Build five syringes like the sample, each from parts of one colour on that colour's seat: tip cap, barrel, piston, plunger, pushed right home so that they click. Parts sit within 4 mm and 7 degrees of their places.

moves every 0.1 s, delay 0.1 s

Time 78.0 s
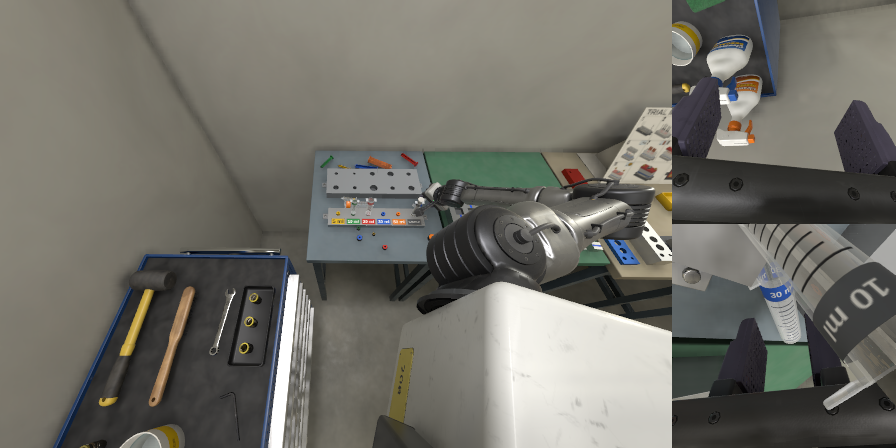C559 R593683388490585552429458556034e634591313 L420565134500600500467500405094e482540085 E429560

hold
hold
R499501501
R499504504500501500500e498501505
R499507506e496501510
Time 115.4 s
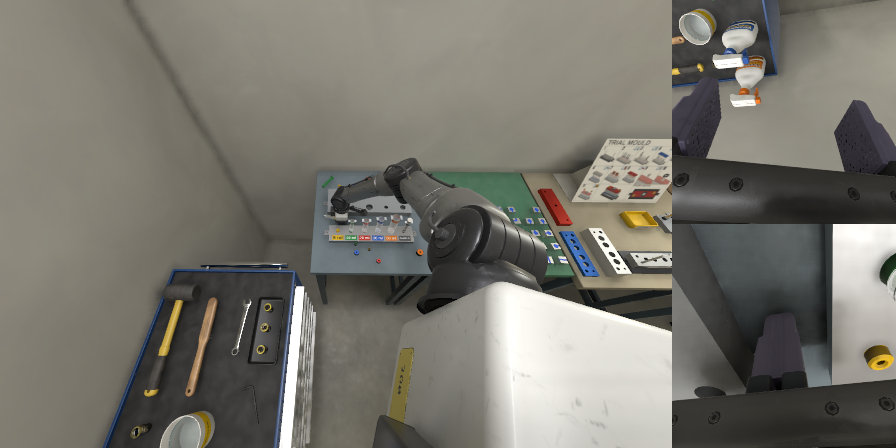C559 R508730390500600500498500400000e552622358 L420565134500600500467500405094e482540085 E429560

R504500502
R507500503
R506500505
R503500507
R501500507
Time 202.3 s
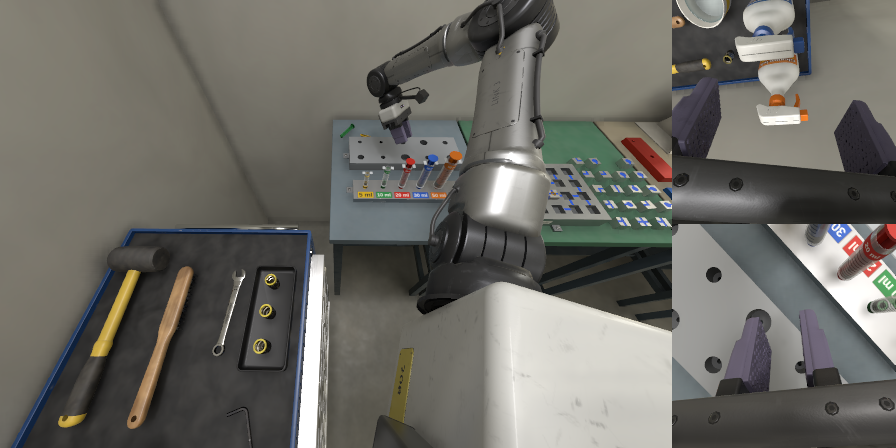C559 R556623404541580457443486419027e574541367 L421530166500600500467500405094e479502112 E429560

R476523550513503531500
R476522550512504531500
R476523548511505529500
R478524545510506527500
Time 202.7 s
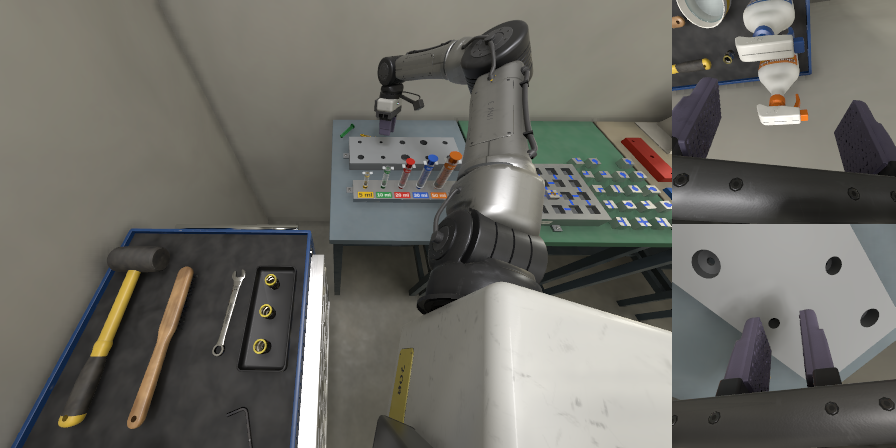C559 R545632425497596472448474419027e577556369 L421530166500600500467500405094e479502112 E429560

R482524535508505521500
R489521520505503513500
R495514509
R499506504501501502500
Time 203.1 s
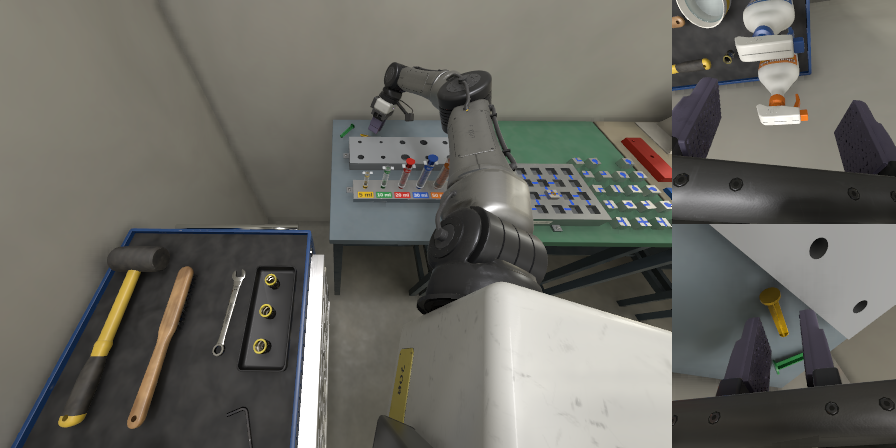C559 R538642440467593483451467419027e572575372 L421530166500600500467500405094e479502112 E429560

hold
hold
hold
R500502500502499503500
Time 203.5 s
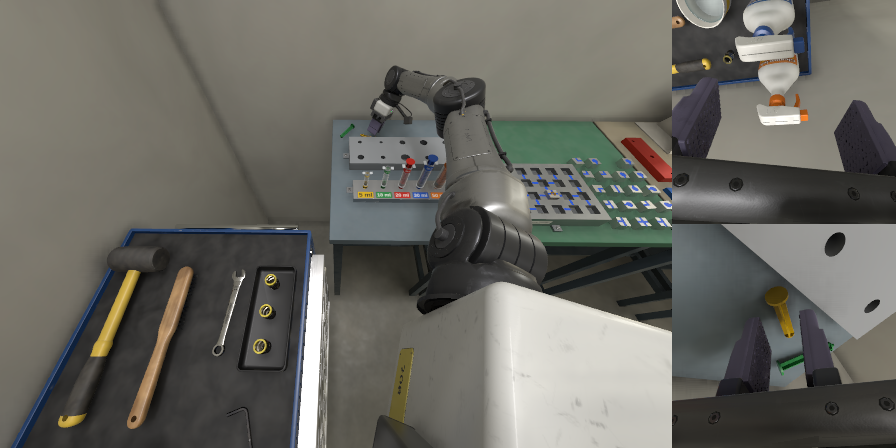C559 R538643441465592484451467419027e571577372 L421530166500600500467500405094e479502112 E429560

R500504501503498505500
R501508501502499504500
R500511500501499502500
R499510499
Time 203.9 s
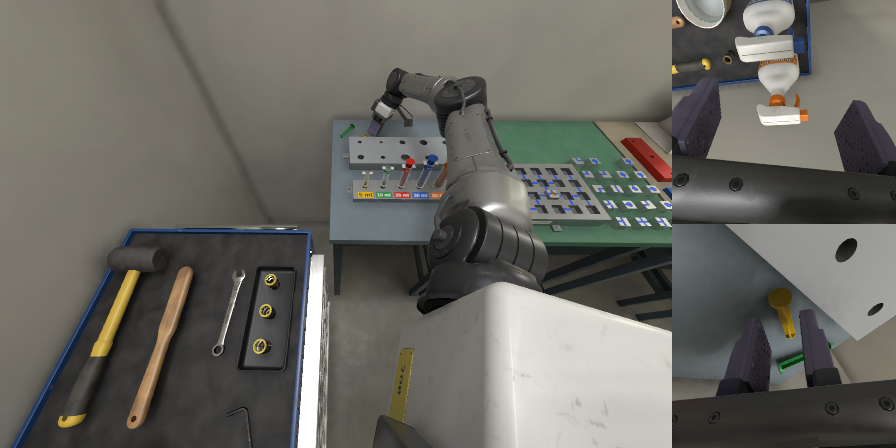C559 R538645441461591486454467418027e572577371 L421530166500600500467500405094e479502112 E429560

R499507500
hold
R500501500
R501500502
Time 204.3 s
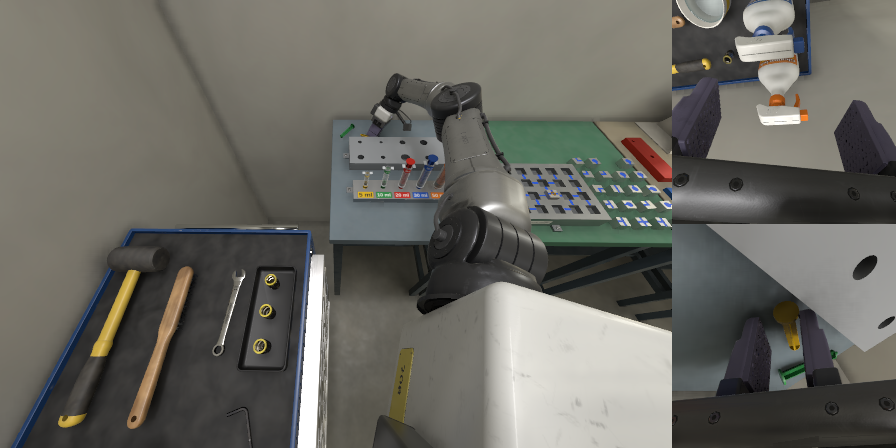C559 R538648441460591486455467417027e571580371 L421530166500600500467500405094e479502112 E429560

R503500504
R503500506
R503500507
R503500507
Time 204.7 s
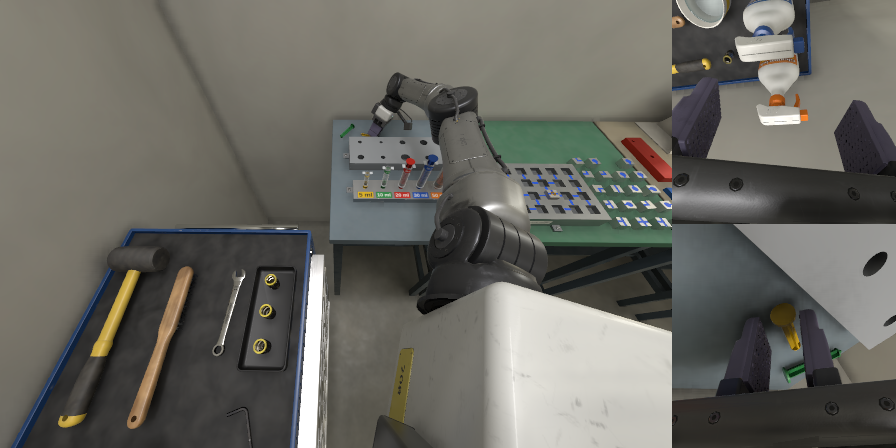C559 R539648442460591486455467417027e569583371 L421530166500600500467500405094e479502112 E429560

R504500506
R503500505
R502500504
hold
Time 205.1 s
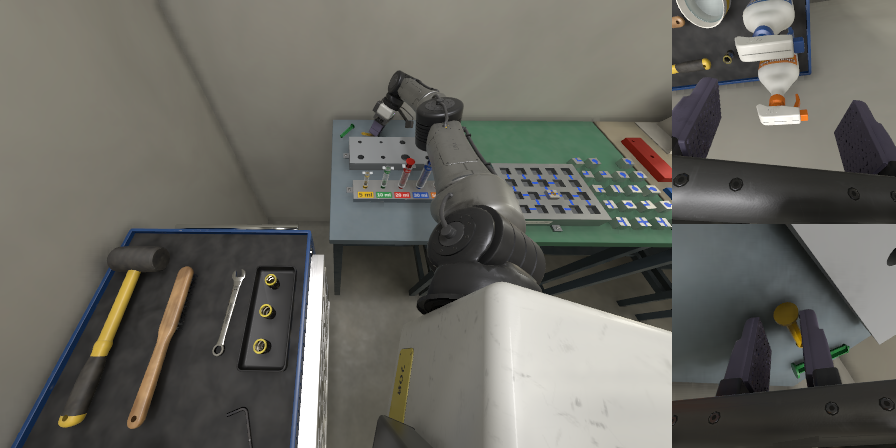C559 R540648445460591486455467417027e562588372 L421530166500600500467500405094e479502112 E429560

R500500501
R501493501502500499500
R501487501505500498500
R501487499509500495500
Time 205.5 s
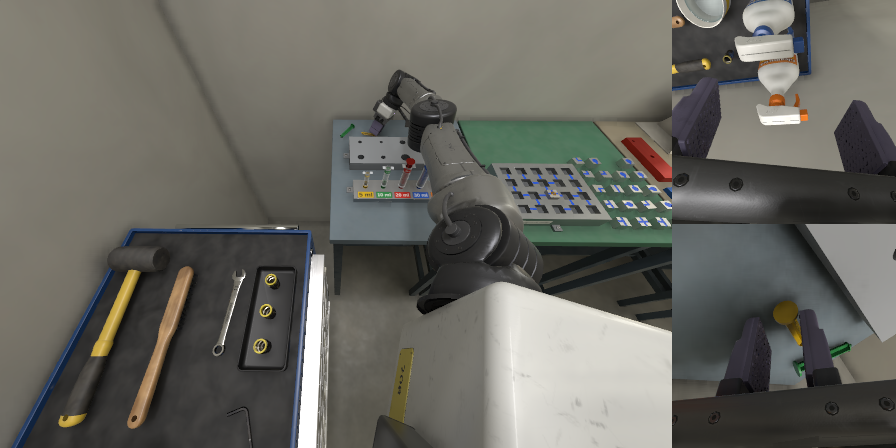C559 R540647446460591487455468417027e562587372 L421530166500600500467500405094e479502112 E429560

R498491496512500494500
R496494494513500493500
R497497495513500493500
R499500496511500494500
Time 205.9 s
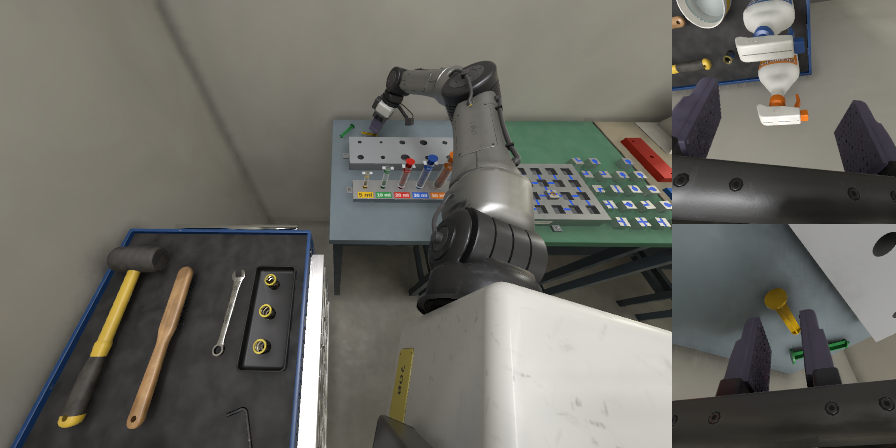C559 R540643444469595502453487413027e575567371 L421530166500600500467500405094e479502112 E429560

R500502497508500496500
hold
hold
hold
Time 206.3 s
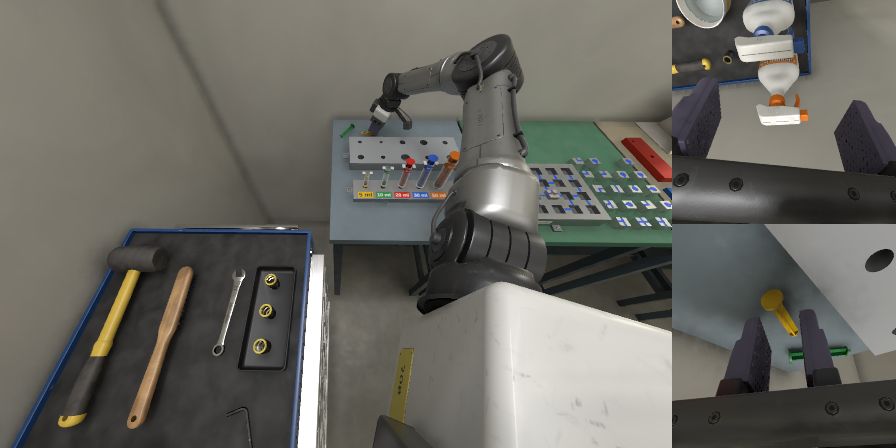C559 R539644443475596514452500412027e576559370 L421530166500600500467500405094e479502112 E429560

hold
R500496501500499500500
R500493501501496502500
R500494502502492504500
R500498502503489505500
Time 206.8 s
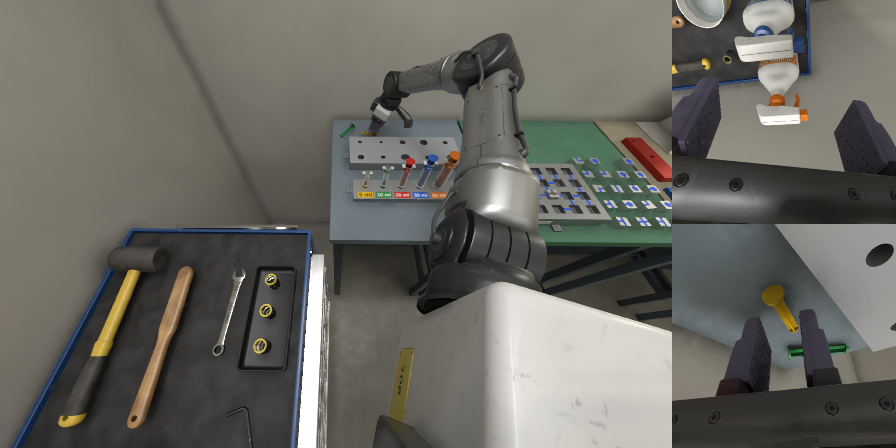C559 R539642443473595514454500411027e576559370 L421530166500600500467500405094e479502112 E429560

R500503502502490504500
R499506501501494503500
hold
R500502500
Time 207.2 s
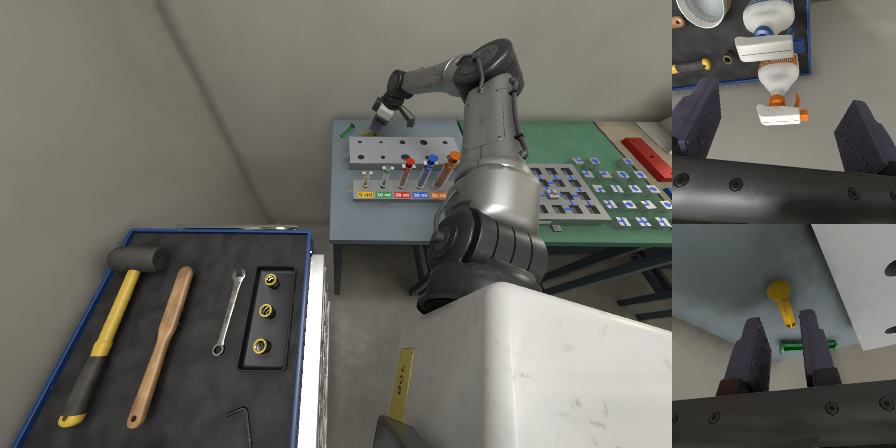C559 R539642444466593512466500406027e577561370 L421530166500600500467500405094e479502112 E429560

hold
hold
R500505499
R501510499
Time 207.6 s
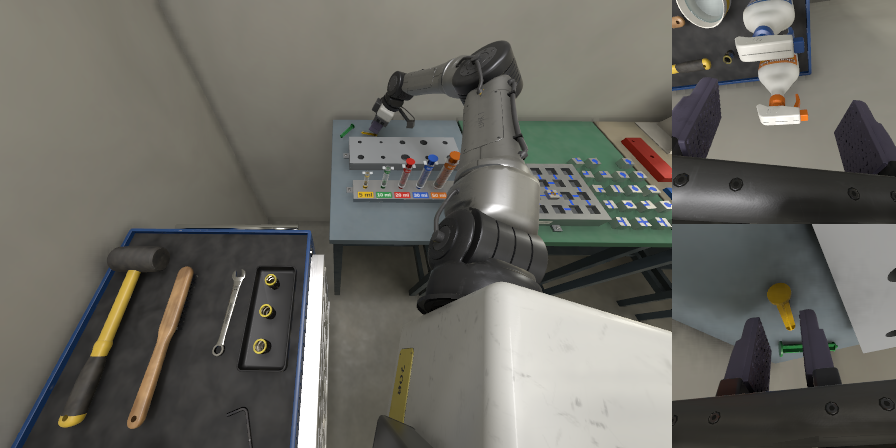C559 R539643444466593512467500406027e577562370 L421530166500600500467500405094e479502112 E429560

R501513499
R500513500
R500511500
R500507500500499500484
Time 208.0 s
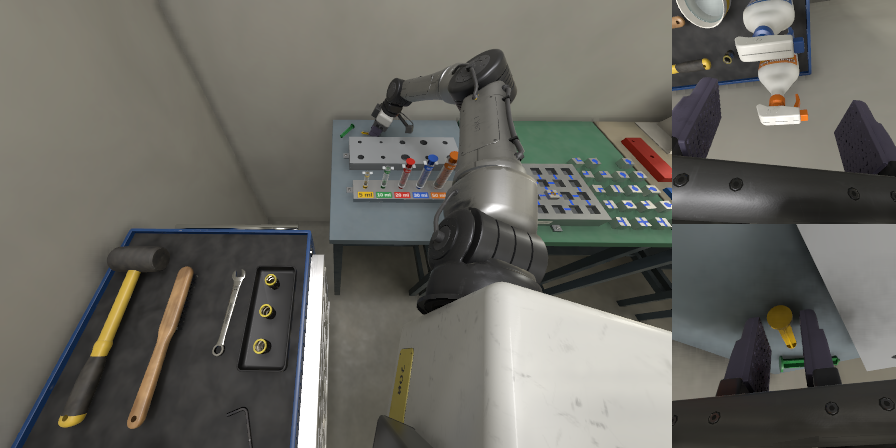C559 R540649444466593512467500406027e577565370 L421530166500600500467500405094e479502112 E429560

hold
R500501500500500500500
hold
hold
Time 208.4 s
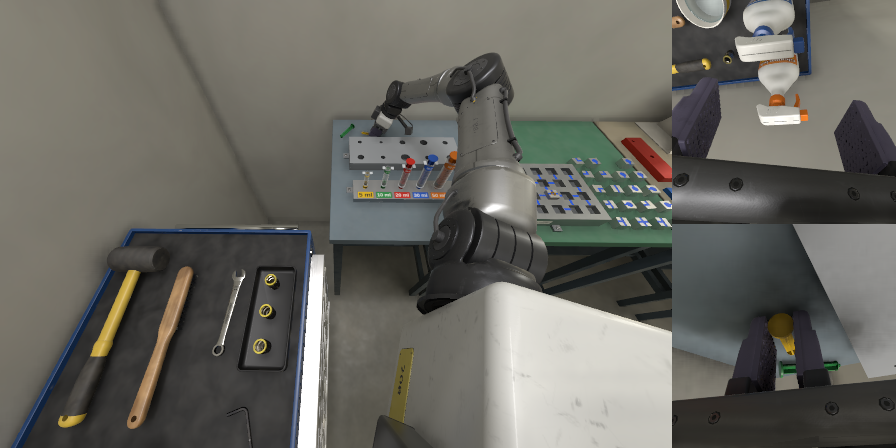C559 R540650444465593512467500406018e576566371 L421530166500600500467500405094e479502112 E429560

hold
R500499500500500500493
R500492500500500500504
R500484499500500499500
R499478494499500496500
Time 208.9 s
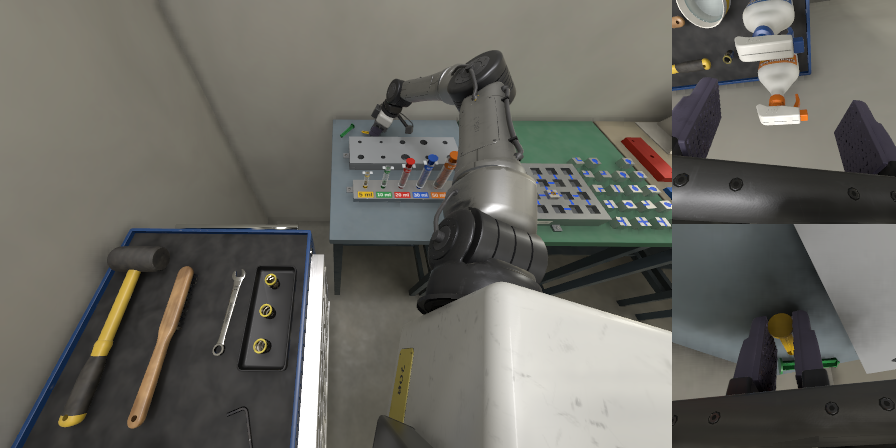C559 R540648444466593512467500406017e577565370 L421530166500600500467500405094e479502112 E429560

R498475487497500493500
R496475475494500486500
R494477464492500479500
R491480456491500474500
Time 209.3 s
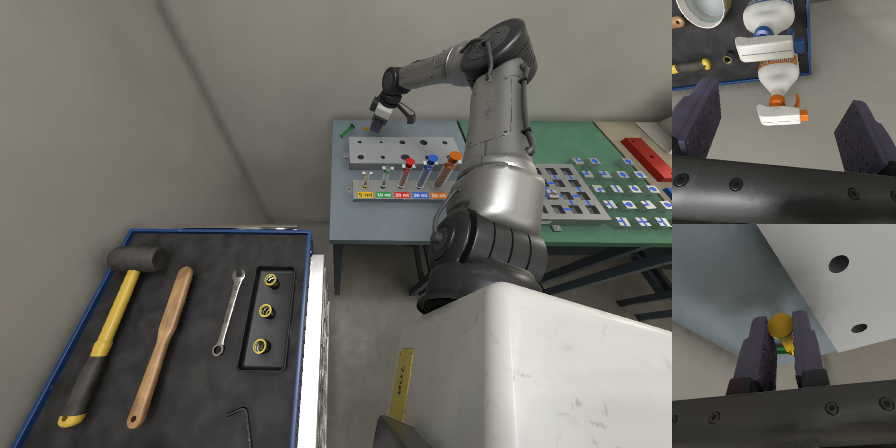C559 R538637436481598507467500406017e577553369 L421530166500600500467500405094e479502112 E429560

R491482451490500472500e473464497
R491484449489500470500e466468497
R491484448489500470500e461474498
R490483448489500470500e458479498
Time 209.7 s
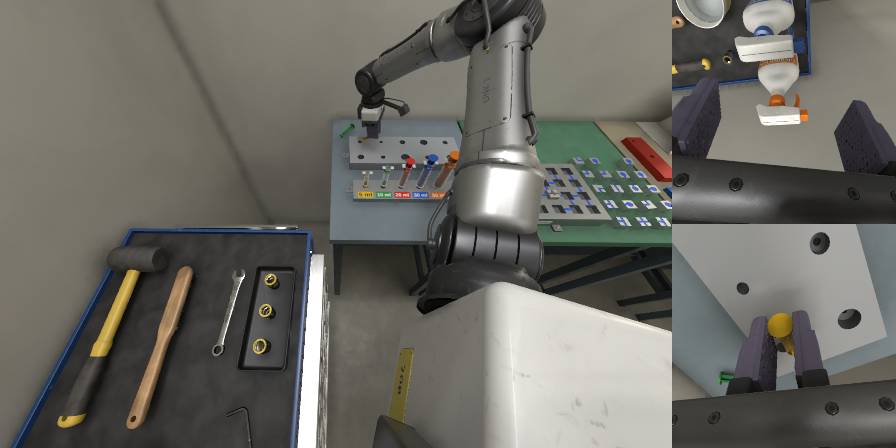C559 R535630415523597493467501406017e567537367 L421530166500600500467500405094e479502112 E429560

R490482448489500470500e454483497
R490481448488500469500e451488496
R490481449488500470500e450492494
R489482450489501470500e449496493
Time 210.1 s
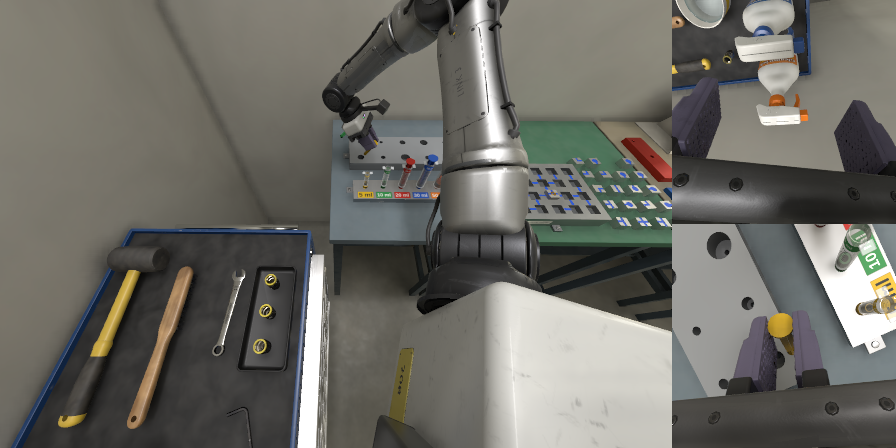C559 R530622393563575479468501405017e548529365 L421530166500600500467500405094e479502112 E429560

R489484453490501472500e452500493
R492490464492501479500e463503494
R495496477495501486500
R498499489497501493500
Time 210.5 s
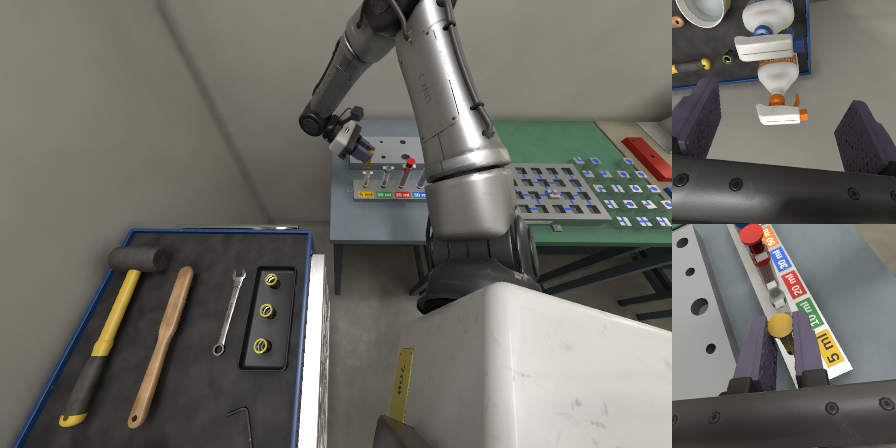C559 R527616376584546472468501405017e528528363 L421530166500600500467500405094e479502112 E429560

hold
hold
hold
R500504500
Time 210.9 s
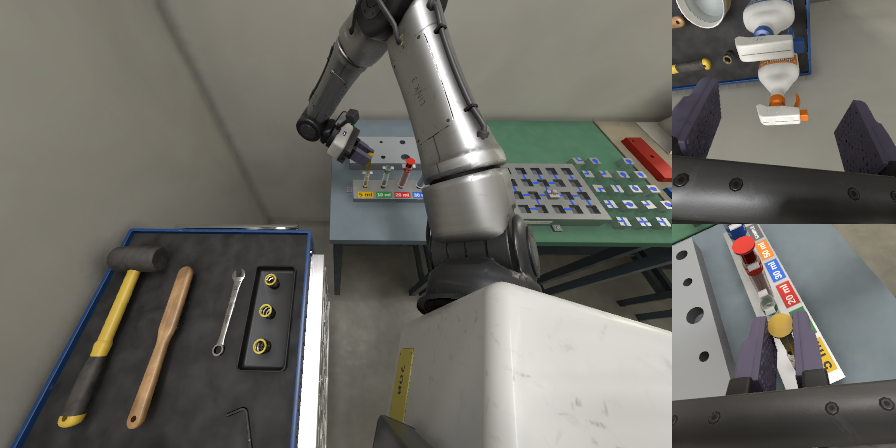C559 R526616374586542471467500405017e525529362 L421530166500600500467500405094e479502112 E429560

R501508499501500501500
R501509499
R500508500
hold
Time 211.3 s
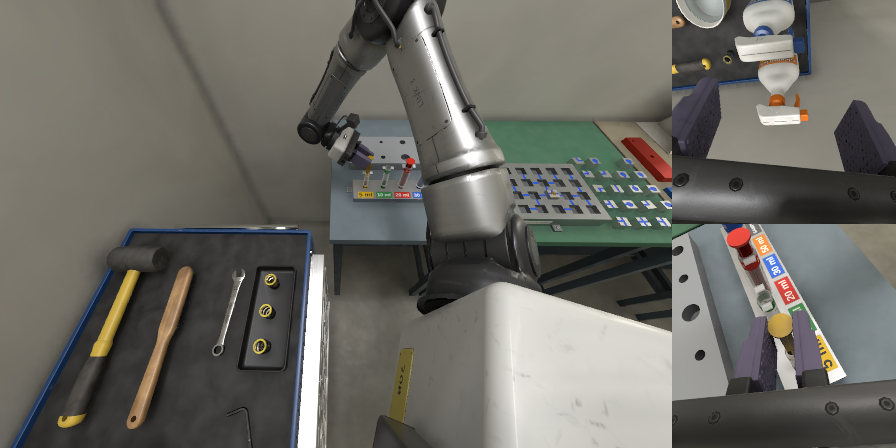C559 R526619374586543471467501405017e525531363 L421530166500600500467500405094e479502112 E429560

R500501500
hold
hold
R500507500
R500513500
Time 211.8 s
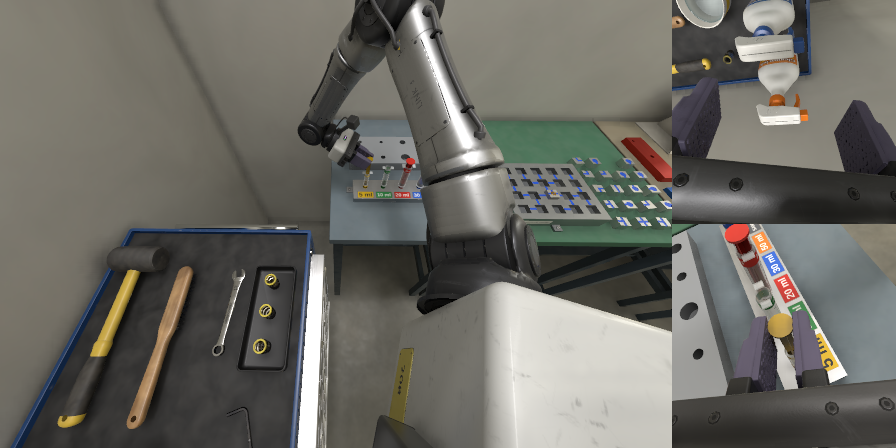C559 R526620374585543471467501405017e525532363 L421530166500600500467500405094e479502112 E429560

R500513500
R500510500
hold
hold
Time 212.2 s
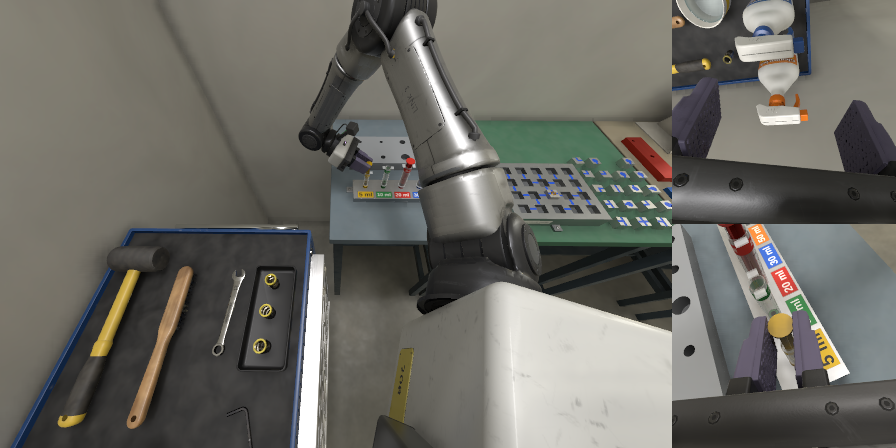C559 R526625374586543471467501405017e523535364 L421530166500600500467500405094e479502112 E429560

hold
R500500500500500500510
hold
hold
hold
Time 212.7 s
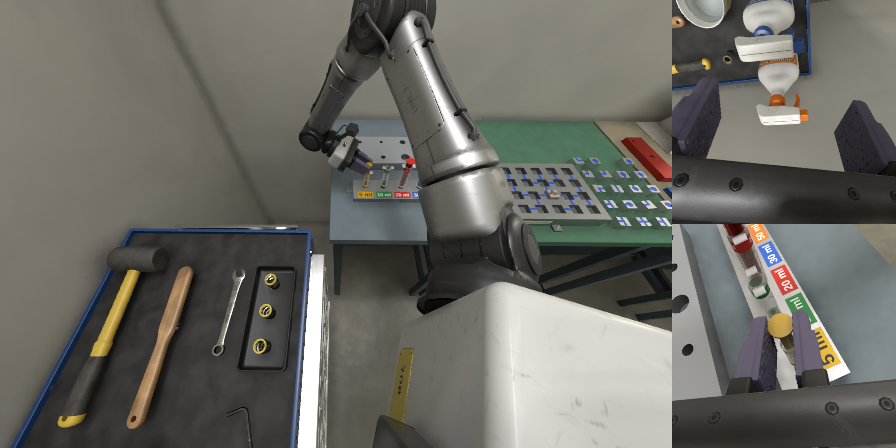C559 R526625374585543471467501405019e523536364 L421530166500600500467500405094e479502112 E429560

hold
hold
R496498501
R489495504
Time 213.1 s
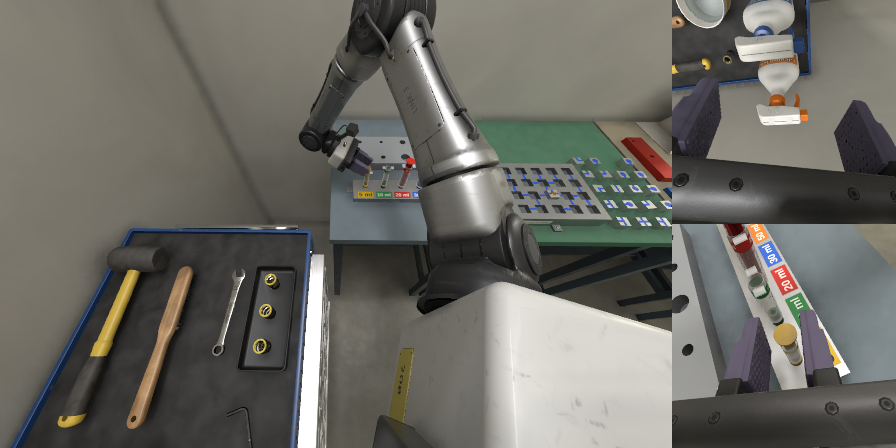C559 R526625374585543471467501405027e523536364 L421530166500600500467500405094e479502112 E429560

R486493506501500501500
R488492508501499502500
R499494513503497509500e511489499
R514497519505495518500e536480501
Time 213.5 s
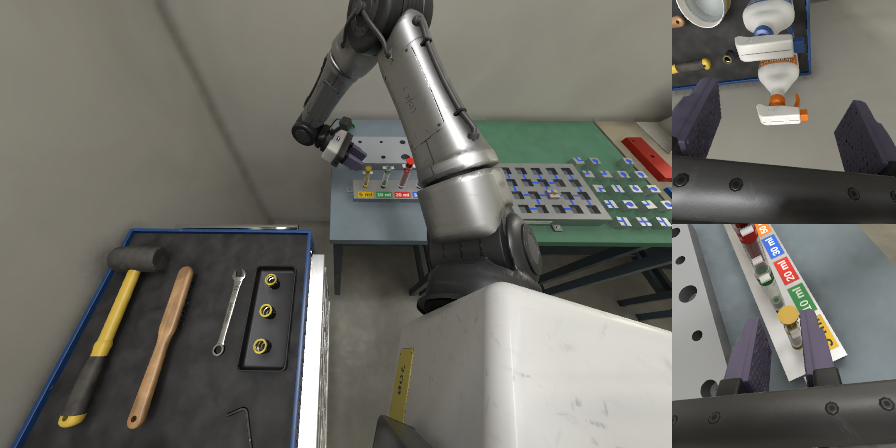C559 R521622377584546473469501405027e522535364 L421530166500600500467500405094e479502112 E429560

R525499524507494525500e555476501
R529499527507493528500e560475497
R528499527507492529500e561477493
R526498527506492529500e563483490
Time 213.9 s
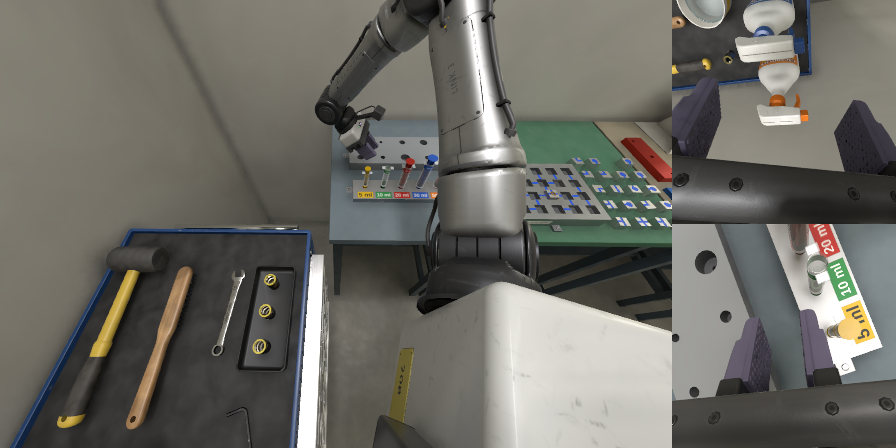C559 R532621387563576486477500403027e542525363 L421530166500600500467500405094e479502112 E429560

R526498526505493529500e563489487
R525497525504493527500e558494486
R520497523503493524500e549500488
R507500521502492516500
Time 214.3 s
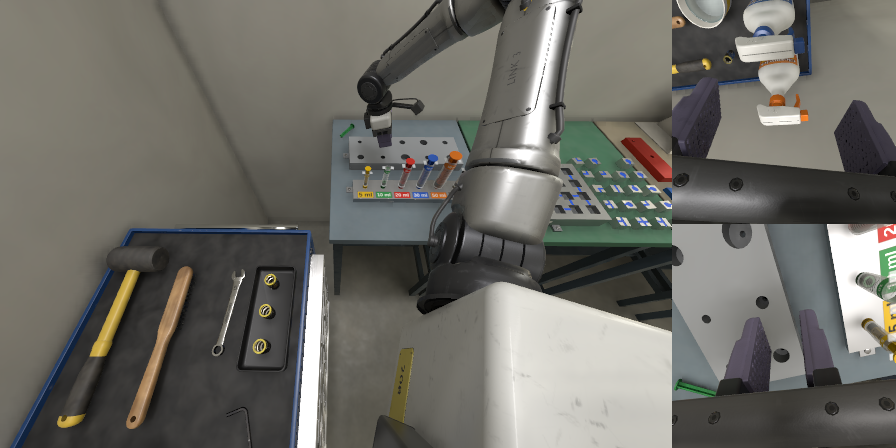C559 R542621399527596496488500401027e568520358 L421530166500600500467500405094e479502112 E429560

R494503522502488508500
R480506531503481505500
R471509539503475505500
R468511543503473505500
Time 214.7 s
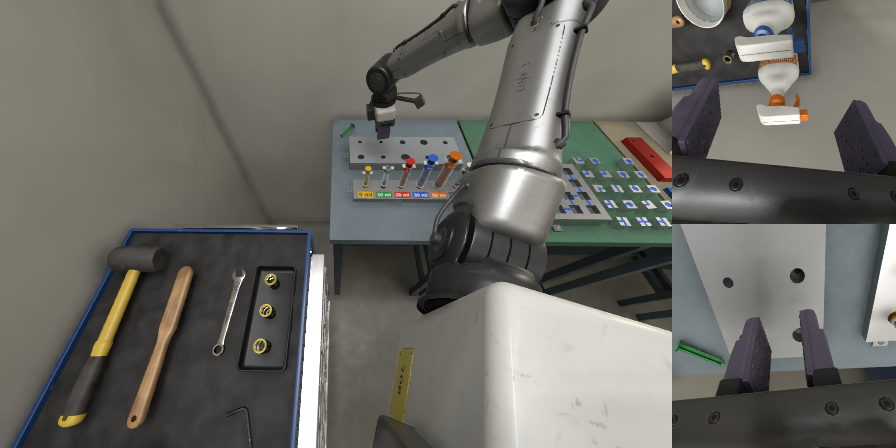C559 R538622410513599504511502401027e577526359 L421530166500600500467500405094e479502112 E429560

R466511544502472505500
R465511544502471506500e491553520
R466511542501472506500e492565517
R474509534501477505500e494574514
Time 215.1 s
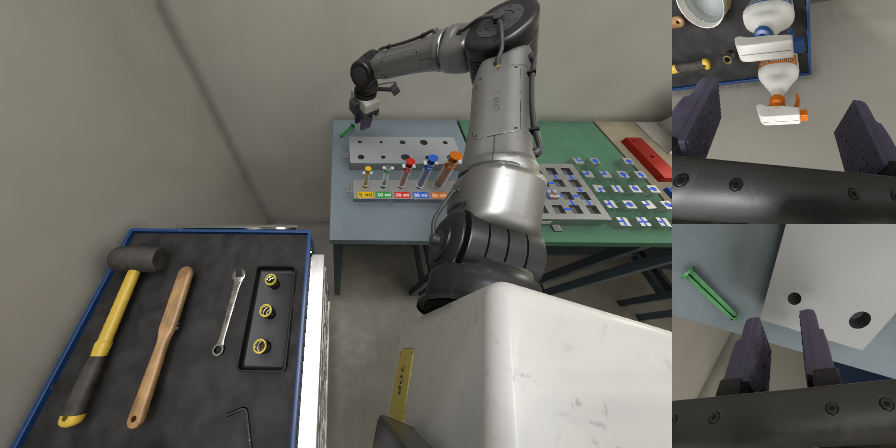C559 R523627429502600510551507414027e574547368 L421530166500600500467500405094e479502112 E429560

R481508527501483504500
R484506523501485503500
R485507520500487502500
R484505518500488502500
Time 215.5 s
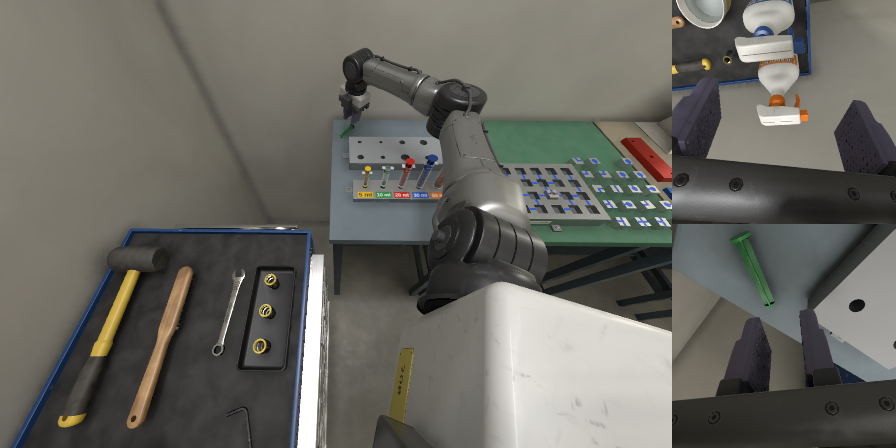C559 R515630441493599509571511431027e570579372 L421530166500600500467500405094e479502112 E429560

R488503513500491502500
R495501506
hold
hold
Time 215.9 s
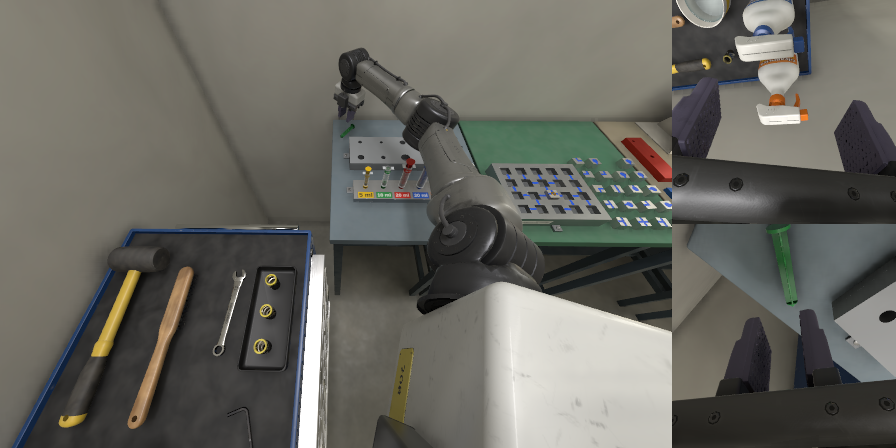C559 R511631445490599508578513439027e559588372 L421530166500600500467500405094e479502112 E429560

hold
hold
R500500500e501497501
Re502492502
Re502488503
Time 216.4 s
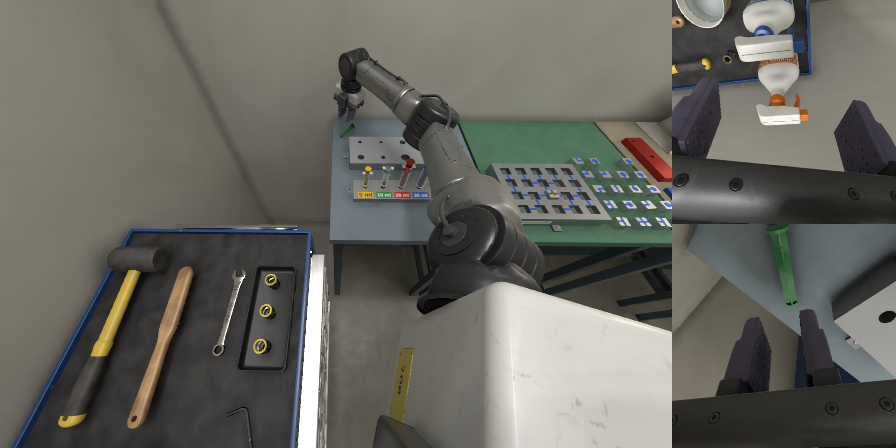C559 R511631445490599508578513438027e559588372 L421530166500600500467500405094e479502112 E429560

Re502489502
Re502489502
hold
Re500493502
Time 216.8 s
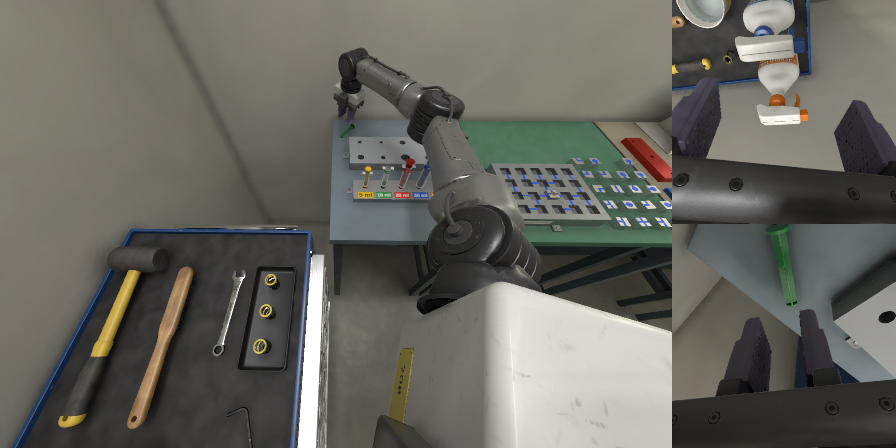C559 R511632445490599508578513438027e560583373 L421530166500600500467500405094e479502112 E429560

Re500491502
hold
hold
hold
